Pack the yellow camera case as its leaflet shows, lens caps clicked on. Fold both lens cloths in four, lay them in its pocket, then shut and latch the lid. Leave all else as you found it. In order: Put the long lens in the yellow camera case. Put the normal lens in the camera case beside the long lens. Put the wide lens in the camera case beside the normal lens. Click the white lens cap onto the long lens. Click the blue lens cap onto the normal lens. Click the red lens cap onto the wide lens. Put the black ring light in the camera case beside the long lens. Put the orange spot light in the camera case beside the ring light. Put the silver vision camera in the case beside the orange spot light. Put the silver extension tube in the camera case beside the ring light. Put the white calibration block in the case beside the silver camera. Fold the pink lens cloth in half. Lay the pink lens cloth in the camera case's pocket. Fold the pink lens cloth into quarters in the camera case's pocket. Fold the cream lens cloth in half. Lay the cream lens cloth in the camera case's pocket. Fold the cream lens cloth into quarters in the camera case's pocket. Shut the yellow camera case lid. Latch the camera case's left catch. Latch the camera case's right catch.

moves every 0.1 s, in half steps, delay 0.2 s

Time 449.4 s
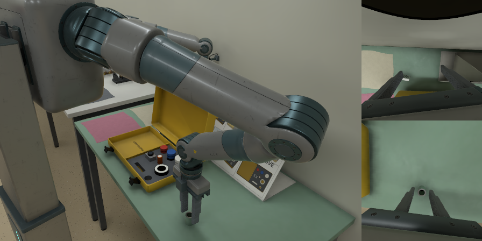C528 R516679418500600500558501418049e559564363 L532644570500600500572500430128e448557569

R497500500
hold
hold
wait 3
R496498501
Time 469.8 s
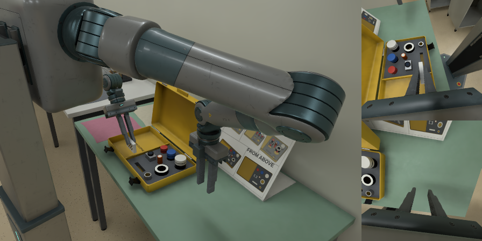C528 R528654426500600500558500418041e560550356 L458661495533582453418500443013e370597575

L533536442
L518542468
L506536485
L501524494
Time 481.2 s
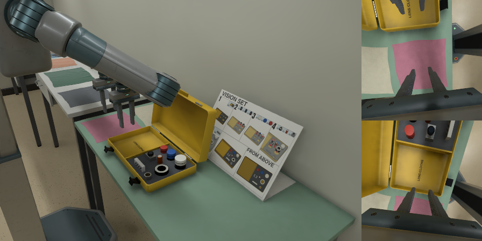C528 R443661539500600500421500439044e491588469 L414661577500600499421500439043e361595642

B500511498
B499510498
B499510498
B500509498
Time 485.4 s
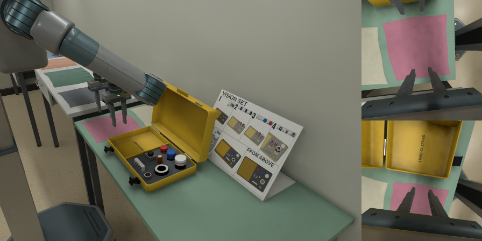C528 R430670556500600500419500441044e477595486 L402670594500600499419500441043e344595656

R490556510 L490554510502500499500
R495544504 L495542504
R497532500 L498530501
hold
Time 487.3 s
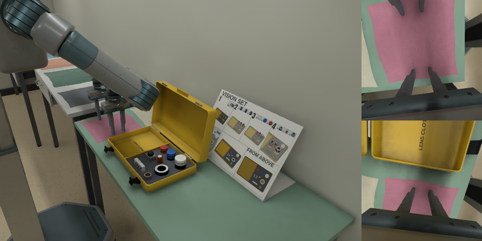C528 R427683561500600500419500441044e471602490 L399683598500600500419500441043e338599655

R499506498 L499506498
R499506498 L499506498
R499506498 L499506498
L499504498
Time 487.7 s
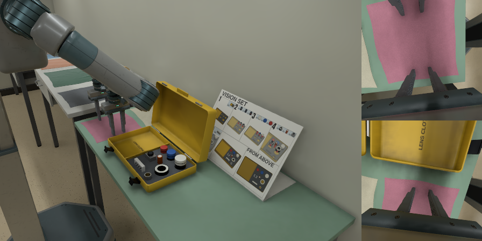C528 R427684561500600500419500441044e471602490 L399684598500600500419500441043e338599655

L499504498
L499506498
R499504498500502500492 L499506498500500500493
L499504498
hold
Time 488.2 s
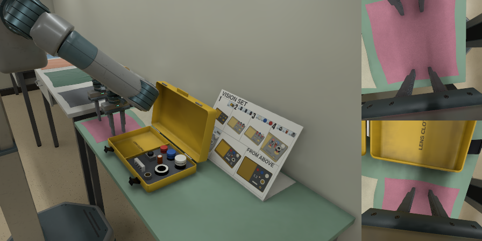C528 R427684561500600500419500441044e471602490 L399685598500600500419500441043e338599655

L500502500
R497502497500500500495 L500502500500500500495
hold
R497502497500500500494 L499502498500500500493
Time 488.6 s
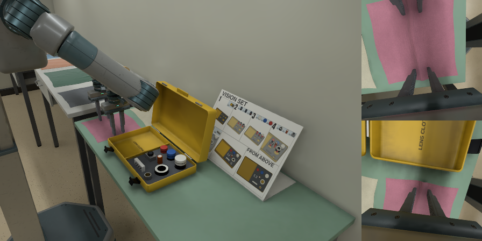C528 R427684561500600500419500441036e471602490 L399685598500600500419500441037e338599655

hold
R499504498500500500494 L499504498500500500496
hold
R499504498500500500495 L499502498500500500493
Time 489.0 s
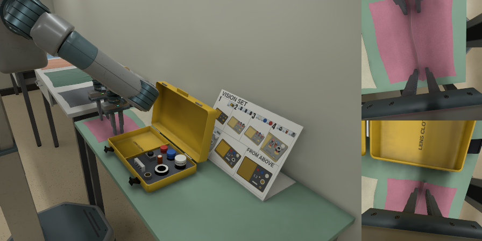C528 R426684561500600500419500441026e471602490 L399685598500600500419500441025e338599655

hold
R499502498500500500494 L497504500500500500495
hold
R497504497500500500497 L497502500500500500497
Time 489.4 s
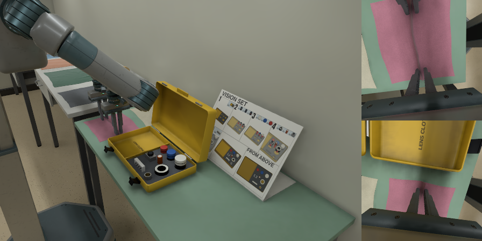C528 R426684561500600500419500441015e471602490 L399685598500600500419500441015e338599654

hold
hold
L497504500
hold
hold
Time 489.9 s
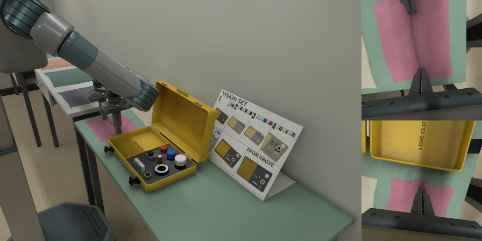C528 R426684561500600500419500441003e471602490 L399685598500600500419500441004e338599654

hold
hold
hold
L496502498
hold
hold
L497504500
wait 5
L497502500
hold
hold
L497504500500500500495
hold
hold
hold
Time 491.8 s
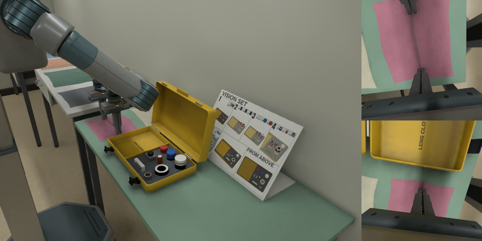C528 R426684561501600500419501441003e471602490 L399685598500600500419500441002e338599655

hold
hold
hold
L496502498
hold
hold
L497504500
hold
hold
hold
hold
hold
hold
L497502500
hold
hold
L497504500
hold
hold
hold
hold
hold
hold
L497502500
hold
L497504500
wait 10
R499502498 L497500500
R499500498
R499498498 L499498498
hold
R497498497500500500495
L499498498
hold
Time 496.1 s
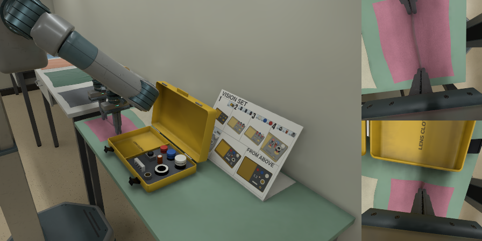C528 R426684561500600500419500441003e471602490 L399685598500600500419500441002e338600655

R500498497
hold
hold
hold
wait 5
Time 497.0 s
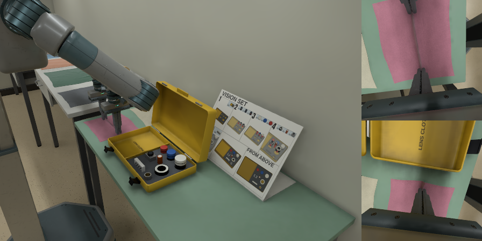C528 R427684561500600500419500441002e471602490 L399685598500600500419500441002e338599655

hold
R499494498 L499494498
R499490498 L499488498
R499480498 L499478498
R497472497 L496470498
R497460497 L495460497
R495452494 L493452495
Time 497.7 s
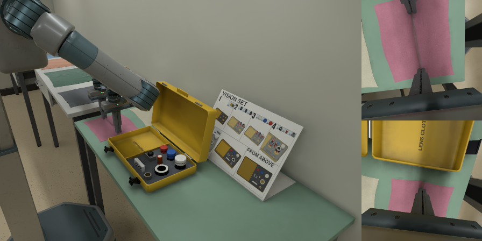C528 R426682561500600500419500441002e471601490 L399682598500600500419500441002e338599655

R494446492 L492446494
R490444490 L489444493
R487444490 L488444492
R487446490 L484446490
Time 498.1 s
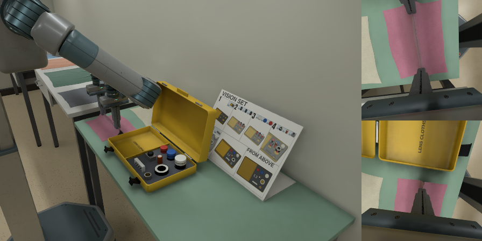C528 R426674560500600500419500441002e473599490 L398675597500600500419500441002e339596657

R486446489 L483446488
R484446487 L483446488
R483446485 L483446488
R484446487 L484448487
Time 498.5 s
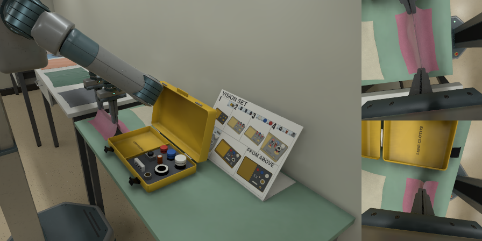C528 R424666559500600500419500441002e475597491 L396666596500600500419500441002e339594659

R486452489 L486452489
R487458490 L487458490
R491468492 L489468493
R492476494 L492476494
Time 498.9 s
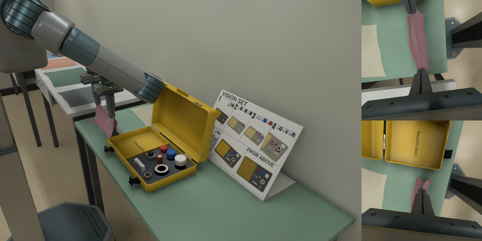C528 R421658557500600500419501441002e476595493 L394659594500600500419500441002e340592660

L495486497
hold
hold
hold
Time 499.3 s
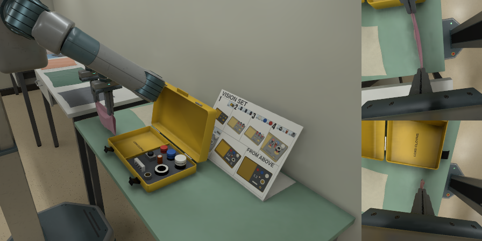C528 R421656557500600500419500441002e476594493 L393656594500600500419500441002e340591660

hold
hold
hold
hold
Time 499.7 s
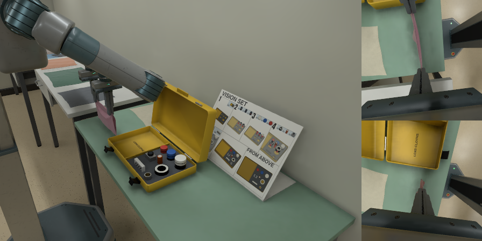C528 R421655557500600500419500441002e476594493 L393656594500600500419500441002e340591660

hold
hold
hold
hold
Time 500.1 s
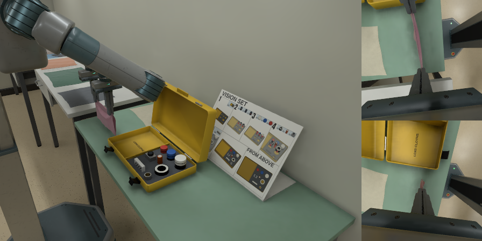C528 R421656557500600500419500441002e476594493 L393656594500600500419500441002e340591660

L499498498
hold
hold
hold
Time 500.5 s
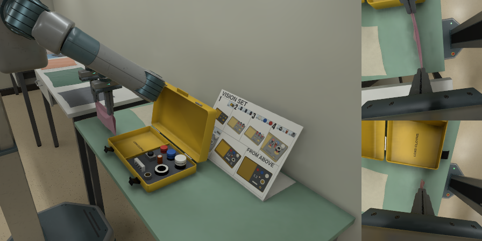C528 R421656557500600500419500441002e476594493 L393656594500600500419500441002e340591660

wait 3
R500500500 L500500500
R504502502 L504504502
R509508505 L511508507
R516512510 L516512510
R523518515 L523518515
R527522517 L525522518
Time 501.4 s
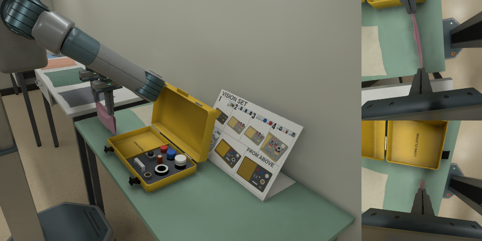C528 R421656557500600500419500441002e476594493 L393657594500600500419500441002e340591660

R528526519 L529526520
R529530520 L529528520
R531532519 L529530520
R529532520 L528532519
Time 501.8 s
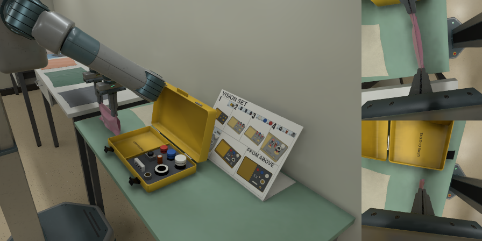C528 R425659560500600500419500441002e477594493 L397660597500600500419500441002e341591660

R530532517 L528532519
R528532519 L528532521
R528532519 L529532520
R529532520 L529532520
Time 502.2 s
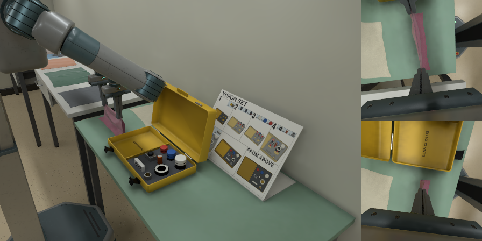C528 R430665563500600500419500441002e477594493 L402666600500600500419500441002e342592659

R529532520 L529532520
R528530519 L529530520
R528530519 L529530520
R528530519 L529530520
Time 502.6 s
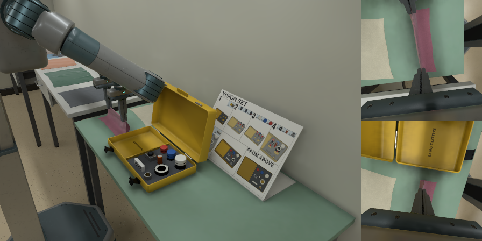C528 R434670566500600500419500441002e476594493 L407670603500600500419499441002e343593658

R529532520 L529532520
R529532520 L529532520
R529532520 L529532520
R528530519 L528530519
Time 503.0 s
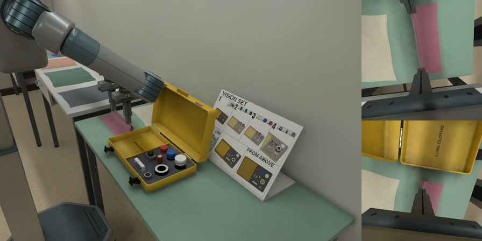C528 R439675570500600500419500441002e476595494 L411675607500600500419499441002e345594657

R525526515 L524526517
R521522514 L520522515e515500496
R516516510 L514516511
R511512507 L512512508
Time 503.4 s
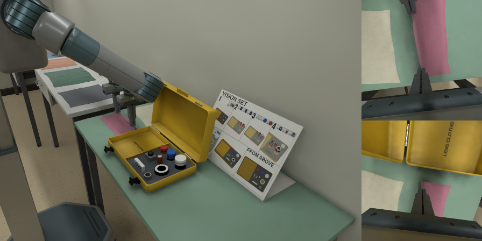C528 R444680573500600500419500441002e475596496 L416681610500600500419500441002e347595656

hold
hold
hold
hold
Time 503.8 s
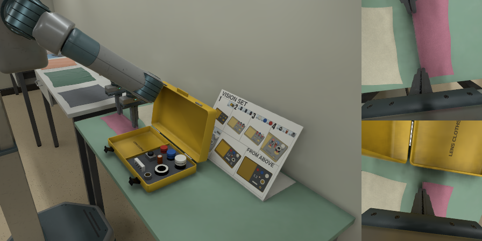C528 R446682574500600500419500441002e474596496 L418683612500600500419500441002e348595655

hold
R502498499500500500510 L500498500500500500510
R503498500500500500523 L501496502500500500523
R505496503 L504494502
R507492505500500500509 L505492503500500500509
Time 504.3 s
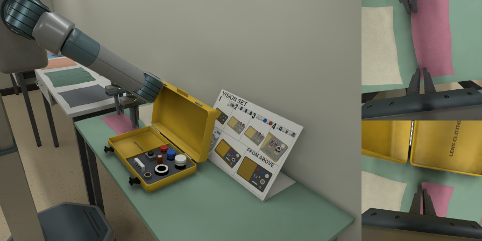C528 R446683574500600500419500441022e474596496 L418683612500600500419500441024e348595655

R508486506 L508486504
R508478506500500500505 L508480504502500499505
R507472505 L508474504
R504470502500500500504 L505470503500500500504
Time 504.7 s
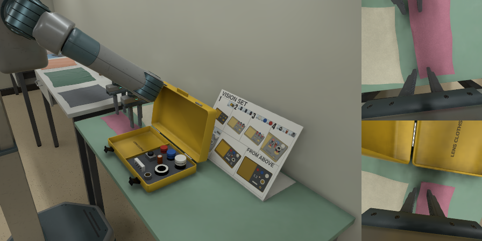C528 R447681575500600500419500441039e475595497 L420682613500600500419500441039e349594656

R503470500 L503470503500500500500
R503474500 L501474502
R501478502 L500480500
L500484500
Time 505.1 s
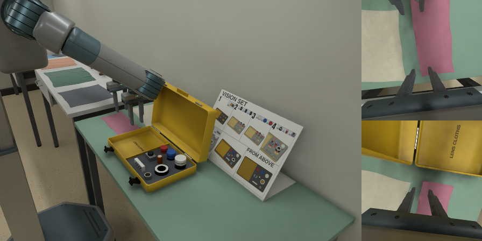C528 R448677576500600500419500441043e476593497 L421677613500600500419500441043e350592657

R500490500
hold
R499496498
hold
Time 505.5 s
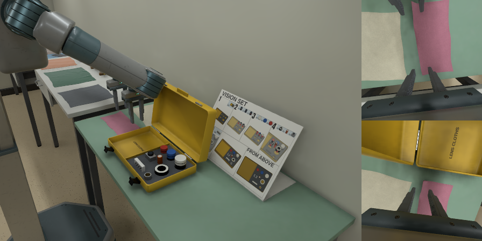C528 R448675576500600500419500441043e477593498 L421676613500600500419500441043e350591657

hold
R496500498500496500500 L503498500
R494500499500492500500 L505498503
R491498502500486500500 L511498507
R487498503500478500500 L516498510
R482498507500470500500 L521496514500502500500
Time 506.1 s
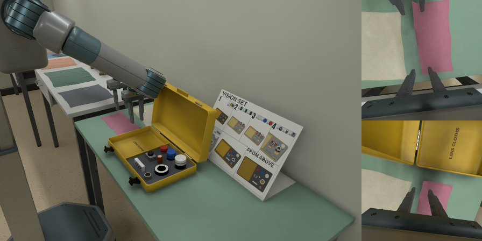C528 R448675576500600500421500439043e477592498 L421676614500600500419500441043e350591657

R478498508501464502500 L527496517
R478498508501462502500 L528496519500502500500
R477498506500460500503 L529496520
R475498507500460500500 L530496522500502500500
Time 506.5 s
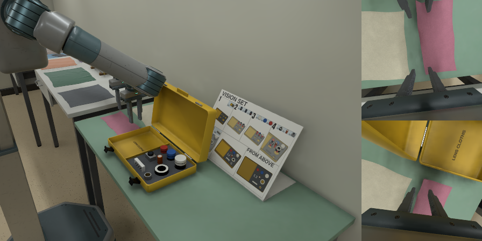C528 R446675577500600500429500429043e477592500 L424675616500600500419500442043e352590657

R475498507500458500500 L533496522
R474498509500458500500 L533496522502502499500
R476498509500458500500 L533496522502502499500
R475498507500460500500 L533496522502502499500
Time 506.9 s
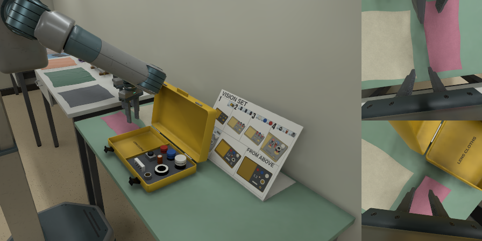C528 R442675579500600500449500414046e477590504 L430675620500600500418499443043e356589656

R478498508500460500500 L532496523500504500500
R475498507501458502500 L532496523
R475498507500458500500 L530496522
R475498507500458500500 L530496522
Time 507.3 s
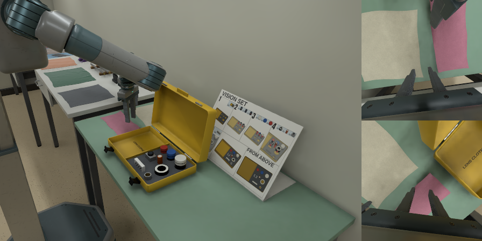C528 R438675580500600500469500405046e476589507 L435675624500600500417500444043e359588655

R475498507500458500500 L530496522502502499500
R474500509500458500500 L530496522
R474498509501458502503 L532494520
R475498507500458500500 L532494520500502500500
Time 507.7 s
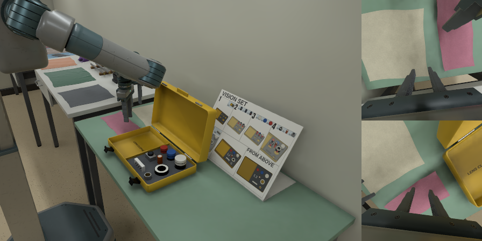C528 R435675582500600500491500400046e476587511 L440675627500600500417500445043e362587654

R478498508500458500500 L532494520500502500500
R476498509500458500500 L532496520
R475500507500458500500 L532496523502502499500
R475498507500458500500 L533496522502502499500
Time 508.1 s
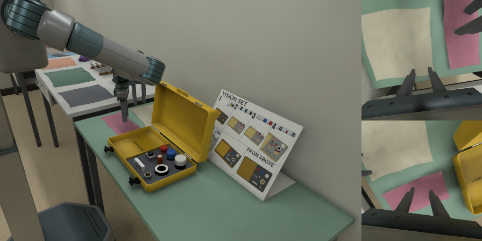C528 R431675583500600500514500401049e475586515 L445674631499600500416499446043e366586653

R475498507500460500500 L532496523502504499500e531486488
R478500508500458500500 L532496523
R479502506501458502500 L530496522
R481506505501460502500 L532496520500502500500
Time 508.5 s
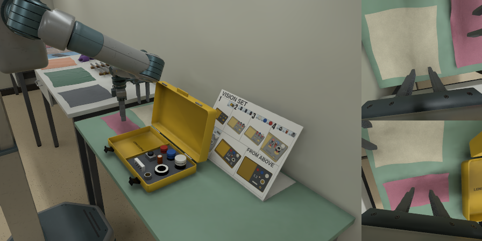C528 R427675585500600500536500407049e474584519 L450674634500600500415500447043e370584651

R483510504500462500500 L529496520
R483522504500474500500 L528494519
R485534504500484500500 L524494517502502499500
R488538502 L519496513
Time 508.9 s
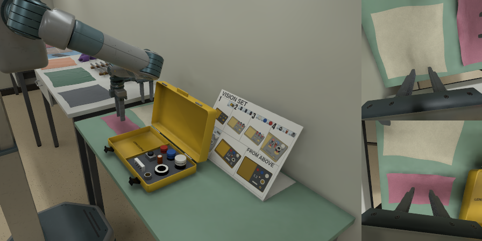C528 R425677586500600500555500417049e473583522 L455674638499600500415499448043e375583649

R493530501 L512496508
R497518500 L507498502
L503498500500500500500
hold
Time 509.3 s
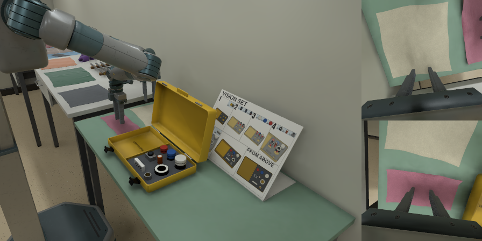C528 R423682586500600500559500419049e471585523 L458674640500600500414500448043e376582648

hold
hold
hold
R499500498
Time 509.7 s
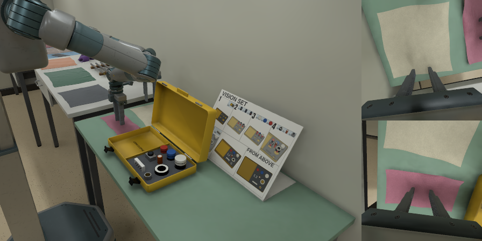C528 R423683587500600500559500419049e471586523 L459674640500600500414500448043e377582647

R499504498
R499506498
R499506498
R499506498
R499506498
R499508498
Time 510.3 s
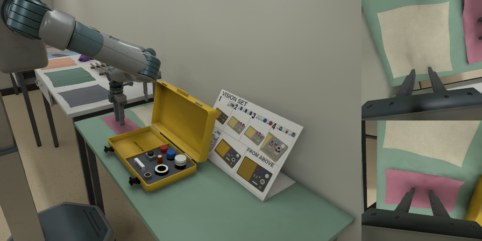C528 R423684587500600500559500419049e470587523 L459674640500600500414500448043e377582647

R499508496
hold
R499506496
R500504497 L499498498
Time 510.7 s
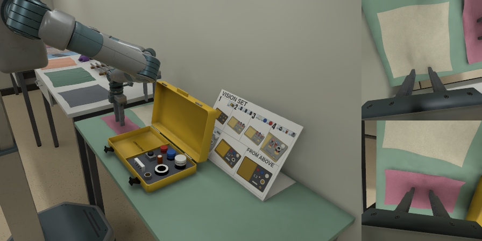C528 R423684587500600500559500419049e470587523 L459674640500600500414500448043e377582647

R500504497500500500490
R499504498500500500490
R497504497500500500503
hold
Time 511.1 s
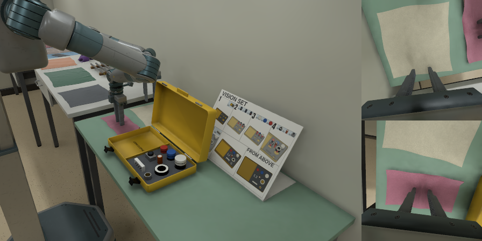C528 R423684587500600500559500419040e470587523 L459674640500600500414500448043e377582647

R499504496500500500490
R499504496500500500490
hold
R499502496500500500504
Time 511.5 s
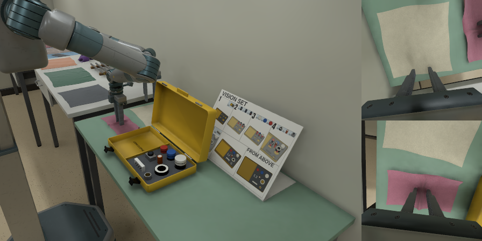C528 R423684587500600500559500419031e470587523 L459674640500600500414500448043e377582647

R499504496498500501492
R499504496498500501490
hold
R500504497500500500500
